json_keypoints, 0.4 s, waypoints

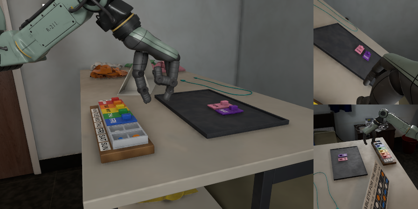R 564 -209 90, -1 0 -100, 100 10 -1, 17, tips 19 31 148, 20 82 150, 8 53 84, -14 50 74. Base. Camera 448 -745 230, 20 94 -29, 98 -22 -3
{"arm": {"points": [564.9, -209.8, 209.5, 545.6, -211.2, 89.6, 582.8, -207.6, 89.4], "thumb": [18.8, 30.8, 148.5], "index": [20.3, 81.6, 150.4], "middle": [8.2, 53.0, 83.7], "ring": [-13.8, 49.8, 73.8]}, "base": [0.0, 0.0, 0.000]}

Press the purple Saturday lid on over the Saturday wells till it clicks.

{"arm": {"points": [713.4, -182.5, 206.5, 694.2, -184.8, 86.5, 731.8, -180.5, 86.4], "thumb": [19.0, 30.2, 148.5], "index": [20.2, 81.5, 150.3], "middle": [8.3, 53.2, 88.4], "ring": [-13.8, 48.4, 79.9]}}
